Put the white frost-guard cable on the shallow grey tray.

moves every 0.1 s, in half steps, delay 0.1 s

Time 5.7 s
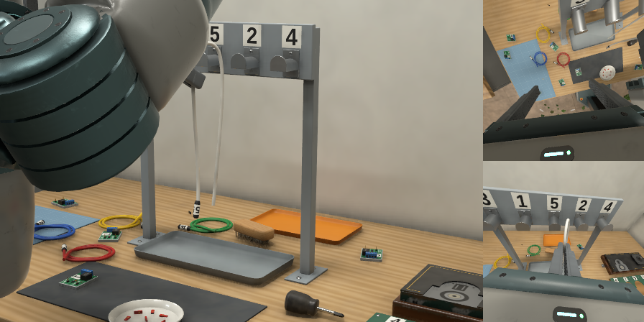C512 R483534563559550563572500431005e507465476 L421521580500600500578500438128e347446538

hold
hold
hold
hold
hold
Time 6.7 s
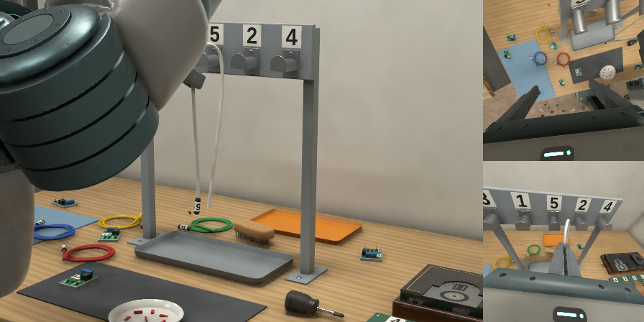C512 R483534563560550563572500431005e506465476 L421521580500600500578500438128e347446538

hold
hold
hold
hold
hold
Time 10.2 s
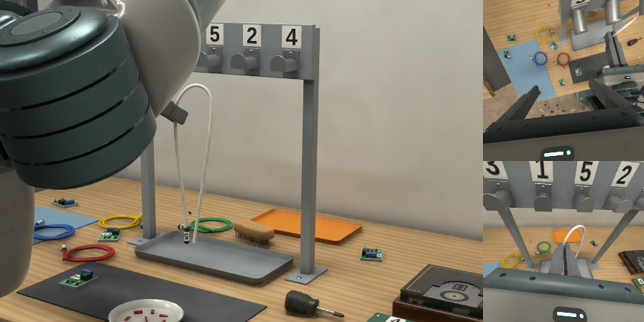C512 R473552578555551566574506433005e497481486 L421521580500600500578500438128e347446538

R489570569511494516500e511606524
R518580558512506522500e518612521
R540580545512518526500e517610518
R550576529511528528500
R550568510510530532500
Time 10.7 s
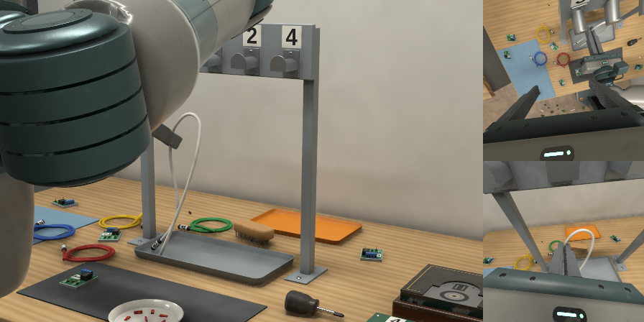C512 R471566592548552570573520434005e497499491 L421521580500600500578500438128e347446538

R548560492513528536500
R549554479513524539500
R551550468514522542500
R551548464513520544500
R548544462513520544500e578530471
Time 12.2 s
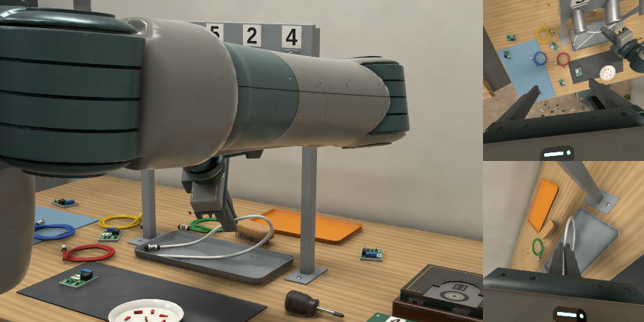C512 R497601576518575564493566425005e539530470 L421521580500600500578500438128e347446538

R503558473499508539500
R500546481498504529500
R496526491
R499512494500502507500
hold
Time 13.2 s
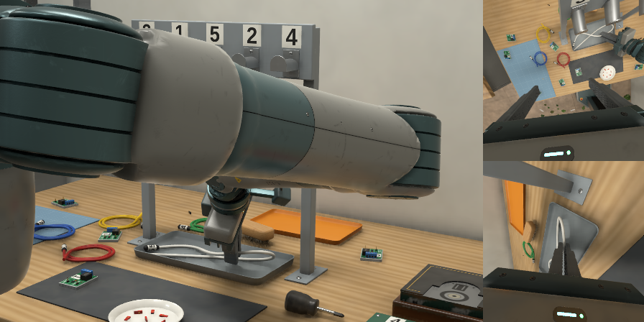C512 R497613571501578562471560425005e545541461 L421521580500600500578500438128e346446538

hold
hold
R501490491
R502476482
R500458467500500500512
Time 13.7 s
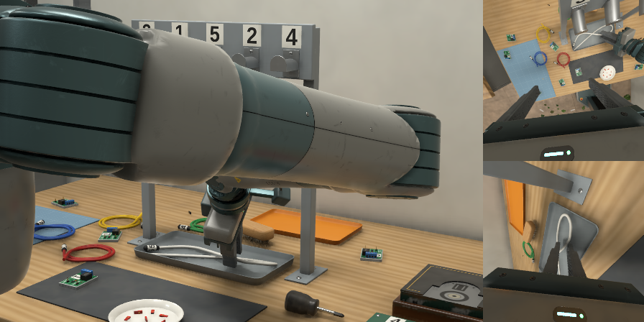C512 R497613571501578562471560425018e545541461 L421521580500600500578500438128e347446538

R499440450e536460477
R493428432500498500522
R487422416
R482424413500500500511
R482434420
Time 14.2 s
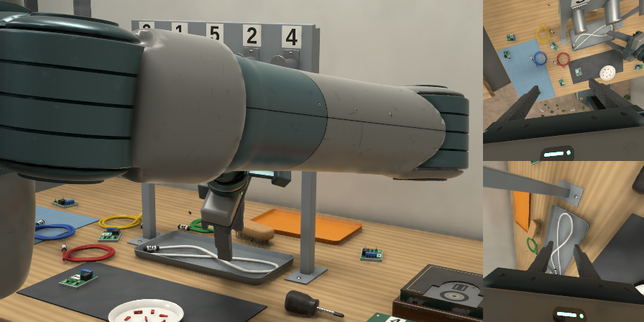C512 R496602560501578562471560425053e552534456 L421521580500600500578500438128e347446538

R486456439
R494476465
hold
hold
hold
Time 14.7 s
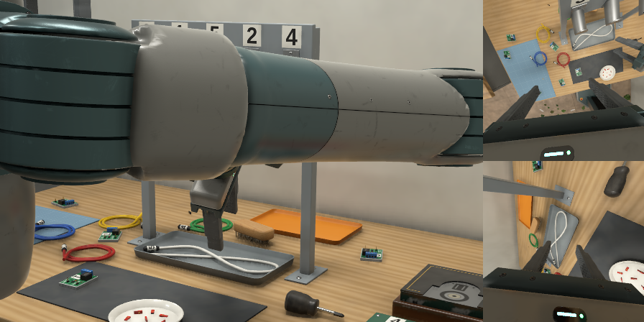C512 R494593549501578563471560426064e557530452 L421521580500600500578500438128e347446538

hold
hold
hold
hold
R499498497
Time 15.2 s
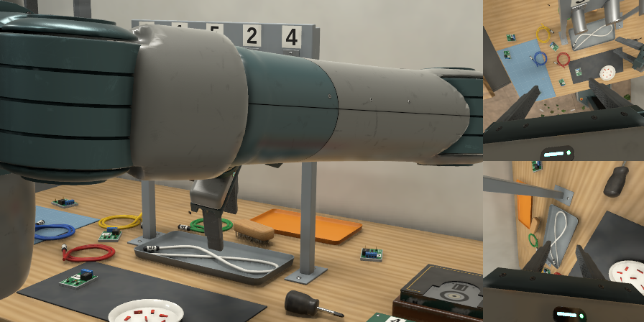C512 R494593549501578562471560425064e557529452 L421521580500600500578500438128e347446538

hold
hold
hold
hold
hold
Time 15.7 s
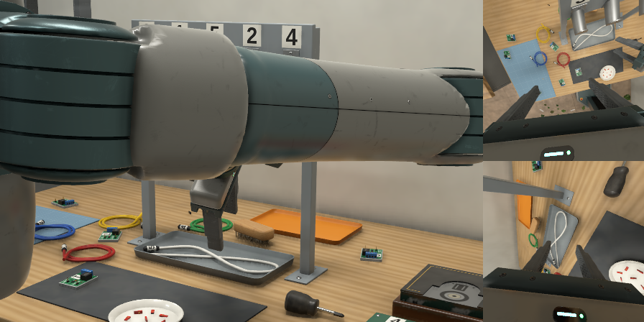C512 R494593549501578562471560425064e557529452 L421521580500600500578500438128e347446538

done
